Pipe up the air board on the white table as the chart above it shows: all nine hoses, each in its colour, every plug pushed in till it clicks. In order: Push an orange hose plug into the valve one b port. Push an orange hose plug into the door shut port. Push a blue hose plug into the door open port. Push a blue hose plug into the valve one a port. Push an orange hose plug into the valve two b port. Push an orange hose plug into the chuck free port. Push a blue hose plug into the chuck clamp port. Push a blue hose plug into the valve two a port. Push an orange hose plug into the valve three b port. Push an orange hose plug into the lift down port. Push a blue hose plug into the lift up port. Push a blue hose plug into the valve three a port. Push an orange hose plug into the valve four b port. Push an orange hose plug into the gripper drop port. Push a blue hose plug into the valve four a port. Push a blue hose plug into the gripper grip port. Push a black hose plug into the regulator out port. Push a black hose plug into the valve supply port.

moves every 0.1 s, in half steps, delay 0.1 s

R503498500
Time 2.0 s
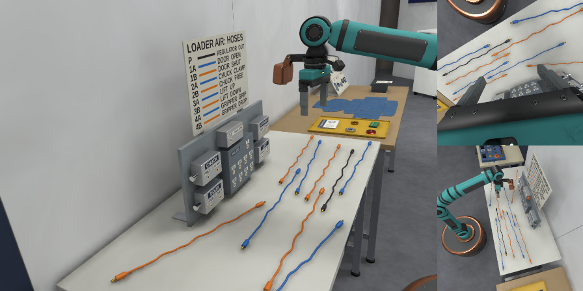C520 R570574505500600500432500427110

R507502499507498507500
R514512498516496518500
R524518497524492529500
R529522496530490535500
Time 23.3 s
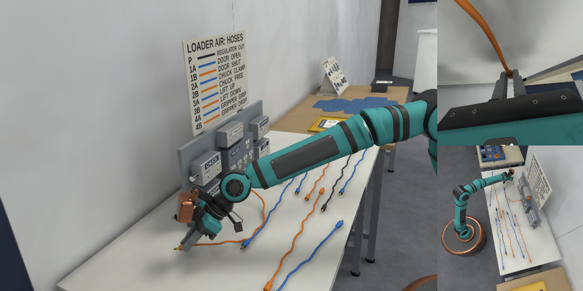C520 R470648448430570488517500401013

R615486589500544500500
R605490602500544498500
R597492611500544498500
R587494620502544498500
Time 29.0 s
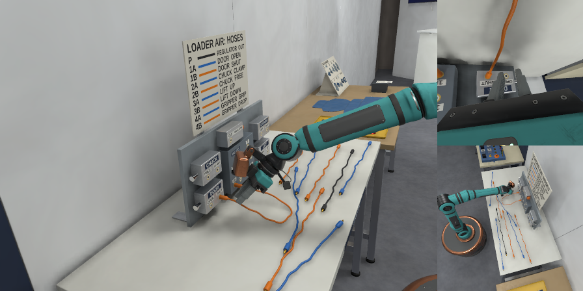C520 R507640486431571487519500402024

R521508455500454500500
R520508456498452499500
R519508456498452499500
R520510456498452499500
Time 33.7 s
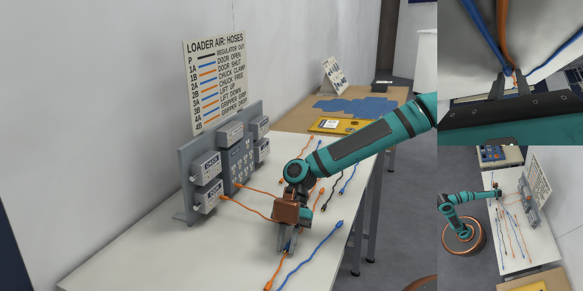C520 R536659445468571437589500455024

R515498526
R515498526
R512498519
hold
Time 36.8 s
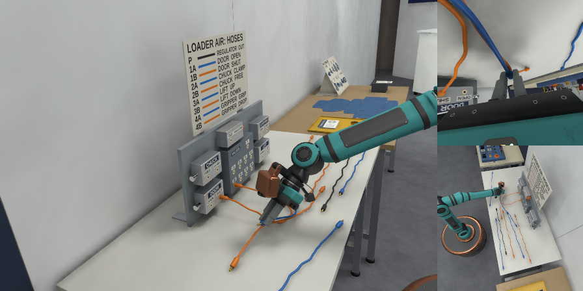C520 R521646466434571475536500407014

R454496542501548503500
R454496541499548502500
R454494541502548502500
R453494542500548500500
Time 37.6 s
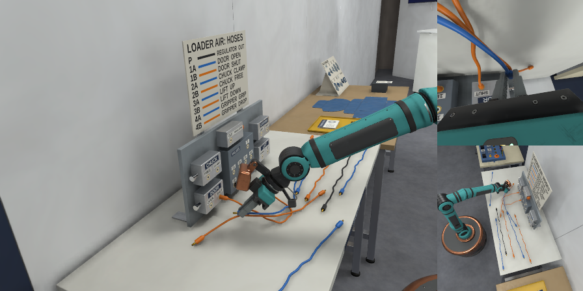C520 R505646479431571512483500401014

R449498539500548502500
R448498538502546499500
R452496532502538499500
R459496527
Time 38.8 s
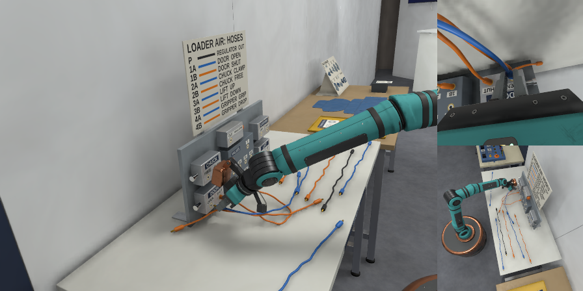C520 R491646489439571535451500413014

R497500502
R493500504
R491500505
R492498507
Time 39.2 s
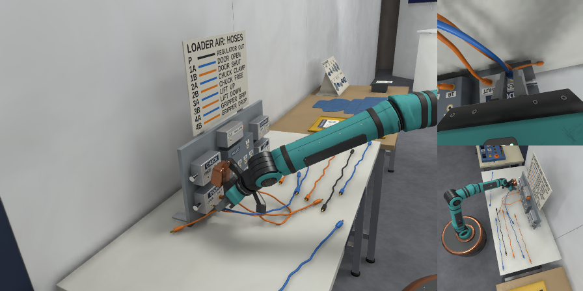C520 R489646489439571535451500413014

R491496508
R491496508
R491496508
R491496508
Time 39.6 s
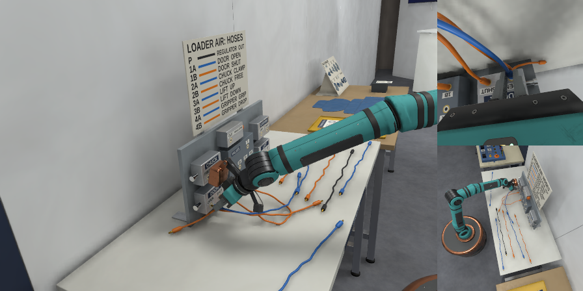C520 R488646490439571535451500413014

R489498509
R487498510
R487498510
R485498511
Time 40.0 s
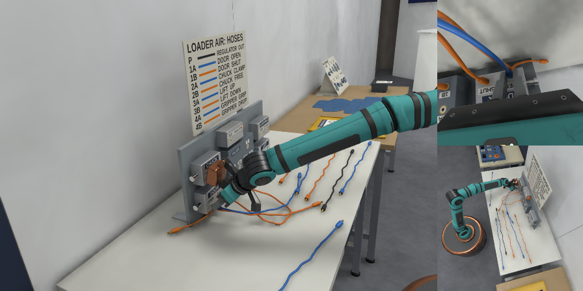C520 R486646491439571535451500413014

R482498513
R484498512
R503496501501500502500
hold
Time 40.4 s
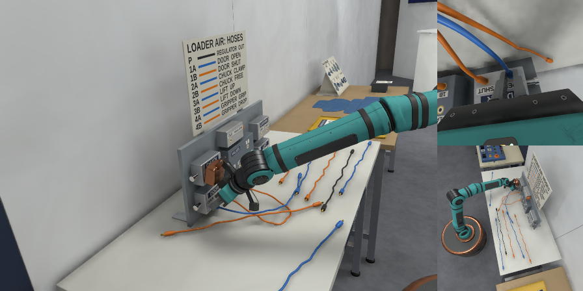C520 R485646492440572535450500413014

hold
hold
hold
hold
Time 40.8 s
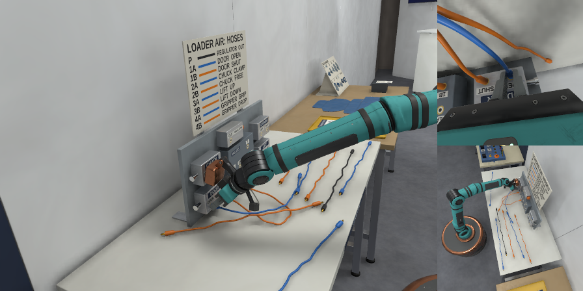C520 R485646492439572534451500413014

R503498501501500502514
R504498500501500502511
R506498499
R510494497
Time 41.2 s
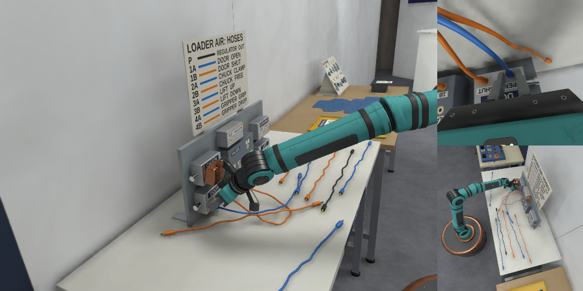C520 R486646492439571535451500413025

R517478493501502502500
R527460491500506500500
R551448501500518500500
R576450518500530500500
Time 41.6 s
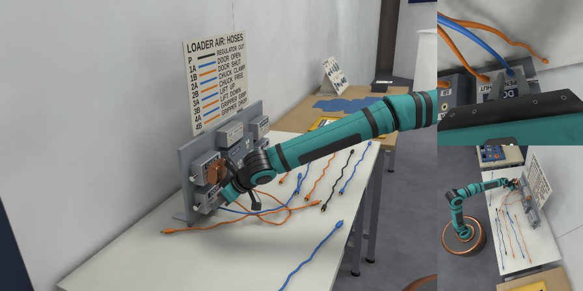C520 R488643491439571536449500414025

R595462540500538500500
R603474558500542500500
R604486569500546500500
R603494575500546500500
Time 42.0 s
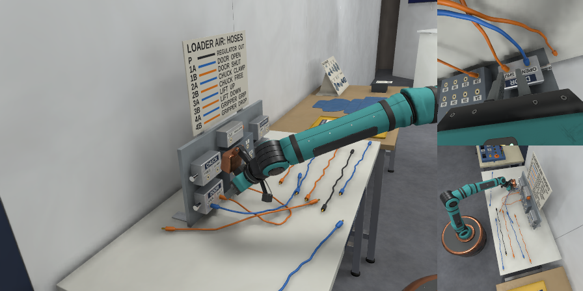C520 R506636499450571550429499429025

R602500579501546499500
R601500579501546498500
R600502580501546498500
R599502582501546498500
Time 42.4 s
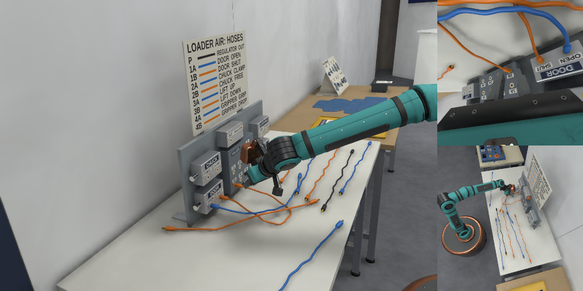C520 R521637511463571560415500448025

R601502582501546498500
R600502583501546498500
R599504581500546500500
R597506582500546500500
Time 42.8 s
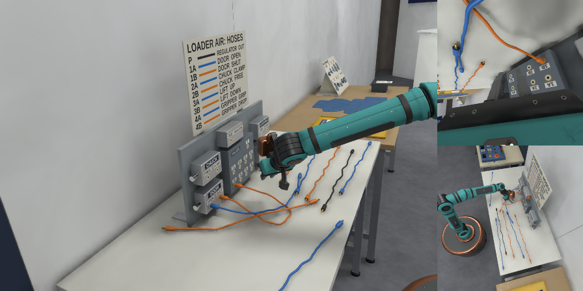C520 R539638527482571568403500475025

R599504581500548498500
R599502581500546498500
R596502577500544498500
R591500572502542498500
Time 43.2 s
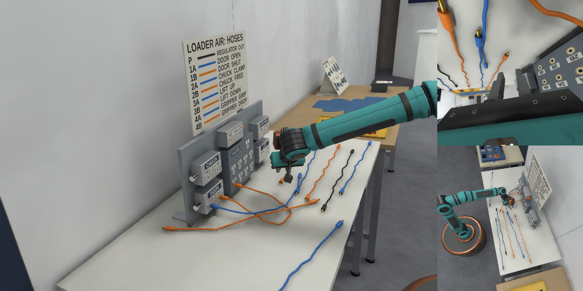C520 R554638539499571570400500499025

R577500558502536498500
R560500545500528500500
R538500527500516500500
R519498513
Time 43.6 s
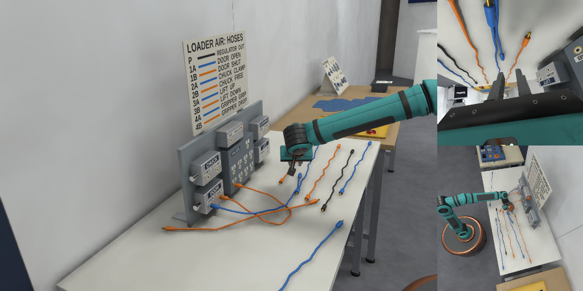C520 R566639548513571569402500519025

hold
hold
hold
R511510524500504500496
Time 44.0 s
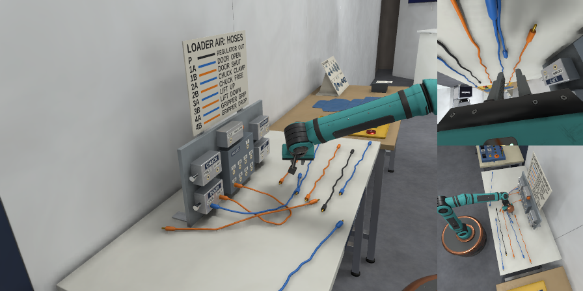C520 R567639549514571569402500520025

R521524551500508500500
R528542576500512500500
R531554583500514500500
R528560571500512500500
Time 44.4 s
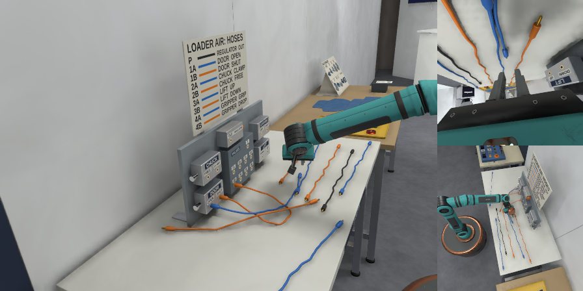C520 R570644558518571568403500525021

R523562554500510500500
R513554531
R507546515502504499500
R503534503
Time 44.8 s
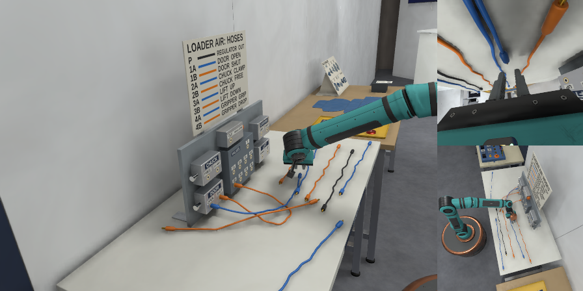C520 R574654567521571567405500530021

R502524499
R502512493
R503504489
R500500481
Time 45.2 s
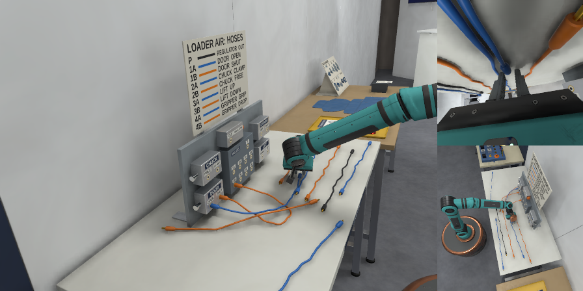C520 R574659567522570567405500531021

R496498476
R492498471
R493498471
hold
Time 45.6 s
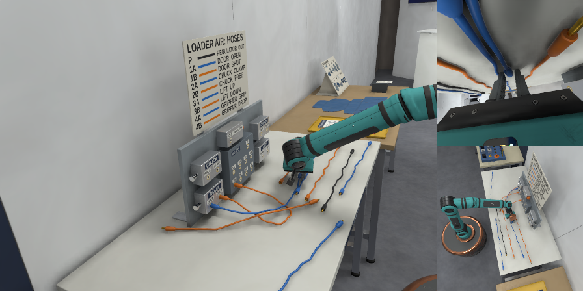C520 R573659563522570567405500531021

R501498489
hold
hold
hold
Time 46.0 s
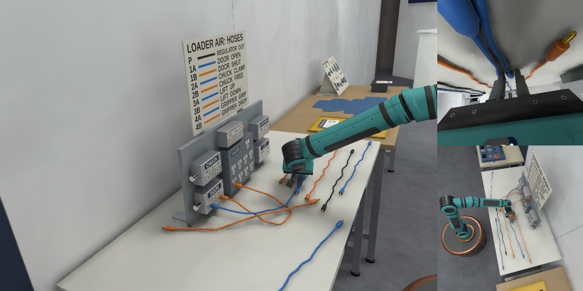C520 R572659561522570567405500531021

R500496500500500500480
hold
hold
hold
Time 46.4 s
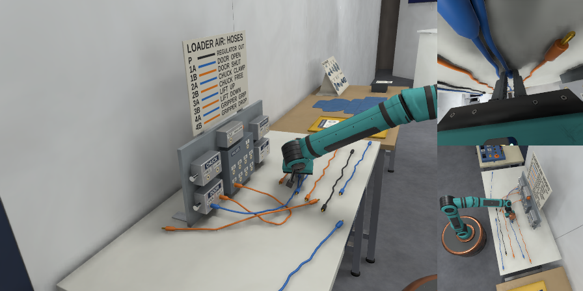C520 R572659561522570567405500531013

R502494499
R501476497500494500500
R498454494500486500500
R484440482501474502500
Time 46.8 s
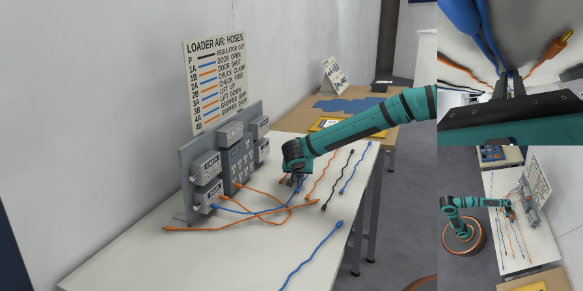C520 R572656561521570568404501528013

R470438469499464502500
R454448458500458502500
R448456451500456500500
R443466447500454500500
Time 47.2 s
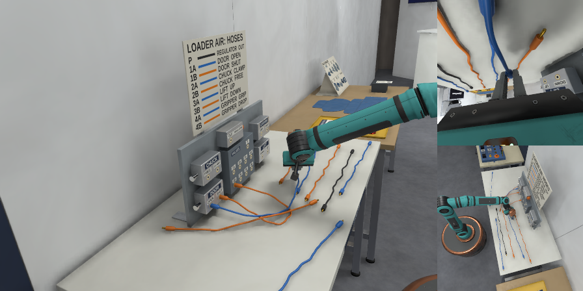C520 R565646554505570571400500506013

R441470446500454500500
R440474444500454502500
R438476443500454502500
R437478445498454502500
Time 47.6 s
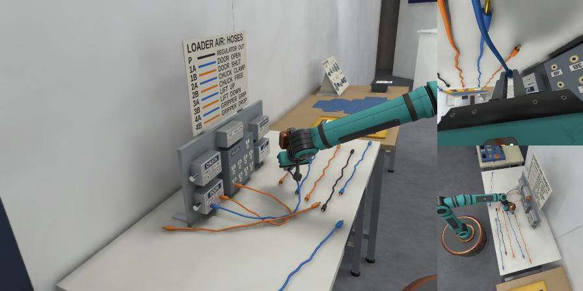C520 R554642545486570570402501479013

R436480445498454502500
R436480446499454502500
R436480447499454502500
R434482447499456502500
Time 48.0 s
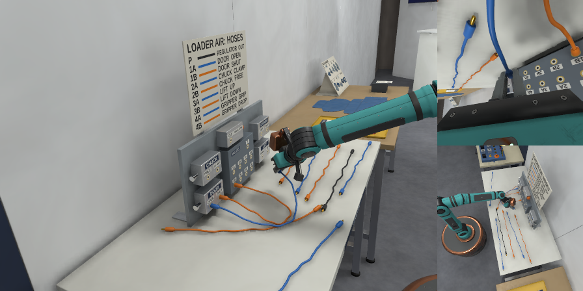C520 R542638534465571562413501450013

R432482449499456502500
R430484453499454502500
R429482455499454502500
R425484462499454502500
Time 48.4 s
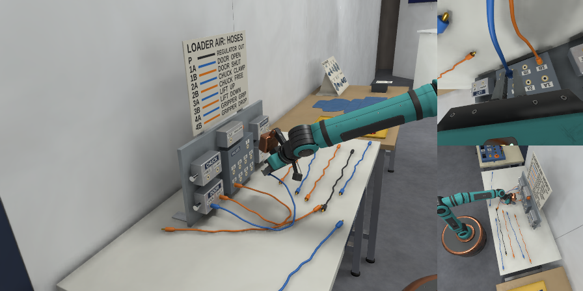C520 R531636527452571552427501432013

R423486472499456501500
R424488486499458501500
R430490500500464503500
R444494511500476503500
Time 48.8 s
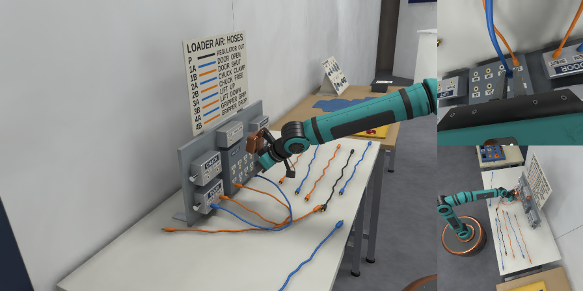C520 R516634524440571537448500415013

R460496516
R479498512500496500500
hold
hold
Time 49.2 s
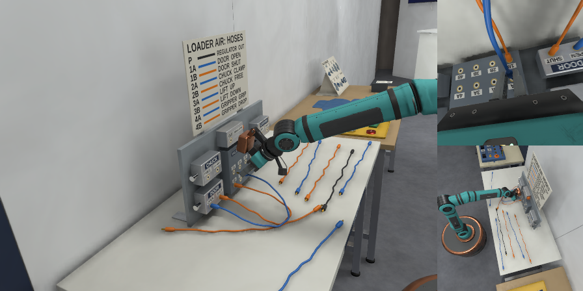C520 R512635526439571535451500413013

hold
R502496499
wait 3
R502496499
hold
hold
R500496500
R497496502
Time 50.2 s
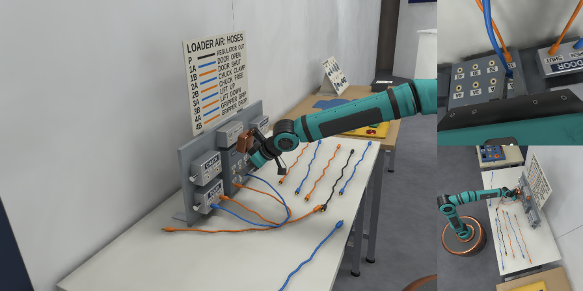C520 R512634526439571535451500413013

R493498504
R491498508
R491498508
R491496508
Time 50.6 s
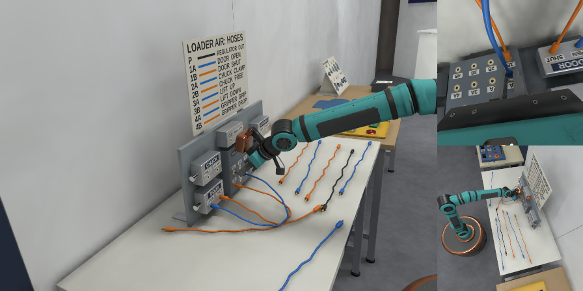C520 R510634526439571535451500413013

R490496506
R490496506
R490496506
R489496509
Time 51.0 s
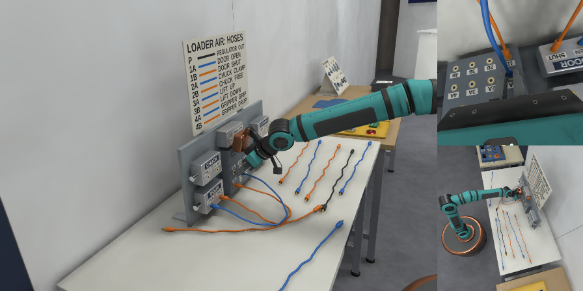C520 R508634528439571535450500413013

R489496509
R487498510
R484498509
R483498510
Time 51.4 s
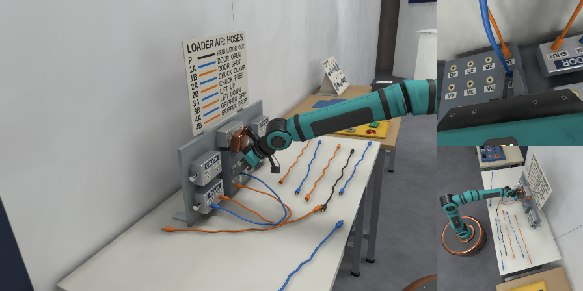C520 R507634528439571535450500413013

R503498501500500500500
R502498499501500502500
hold
hold
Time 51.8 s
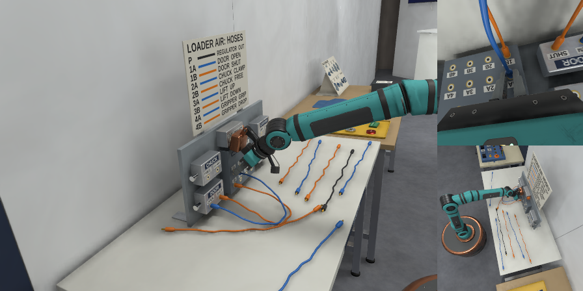C520 R507634528439571535450500413013

hold
hold
R502496499501500502515
R503496498501500502511
R508498498
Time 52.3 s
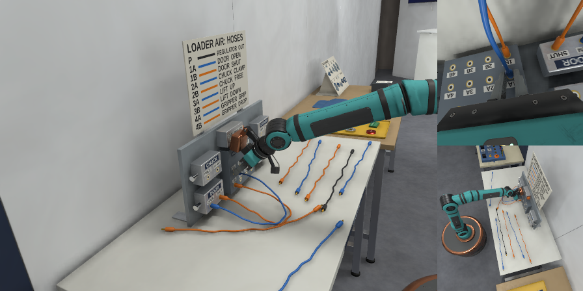C520 R507634528439571535450501413027

R511494496
R517478493498502501500
R528460484498504501500
R554448469500514500500
